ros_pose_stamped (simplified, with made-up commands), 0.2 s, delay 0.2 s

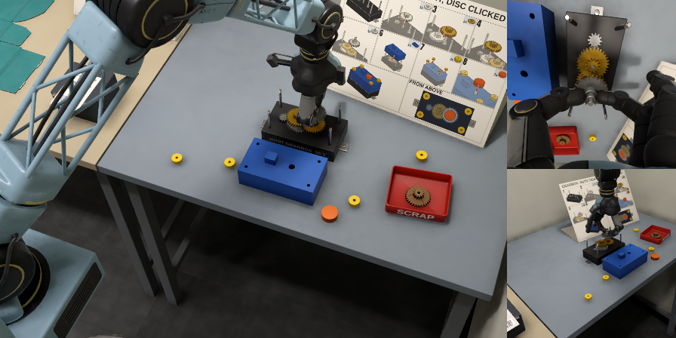R 716 -333 98, 0 0 -100, 100 4 0, 13, tips 0 -20 157, 30 95 176, 0 16 159, -30 108 170. Base. Camera -259 -683 1291, 52 28 -80, 39 -92 -6
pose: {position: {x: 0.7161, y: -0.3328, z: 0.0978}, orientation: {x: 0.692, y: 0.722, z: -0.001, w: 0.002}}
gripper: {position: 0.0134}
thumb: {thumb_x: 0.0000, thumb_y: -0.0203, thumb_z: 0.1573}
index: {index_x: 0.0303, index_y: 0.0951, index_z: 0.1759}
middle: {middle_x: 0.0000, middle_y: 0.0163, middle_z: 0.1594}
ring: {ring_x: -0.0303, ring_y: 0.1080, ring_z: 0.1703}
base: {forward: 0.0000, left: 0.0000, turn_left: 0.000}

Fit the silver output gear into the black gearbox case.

pose: {position: {x: 0.7151, y: -0.3326, z: 0.0906}, orientation: {x: 0.692, y: 0.722, z: -0.001, w: 0.002}}
gripper: {position: 0.0002}
thumb: {thumb_x: 0.0000, thumb_y: -0.0115, thumb_z: 0.1527}
index: {index_x: 0.0303, index_y: 0.0947, index_z: 0.1761}
middle: {middle_x: 0.0000, middle_y: 0.0008, middle_z: 0.1513}
ring: {ring_x: -0.0303, ring_y: 0.1082, ring_z: 0.1704}
base: {forward: 0.0001, left: -0.0001, turn_left: 0.000}
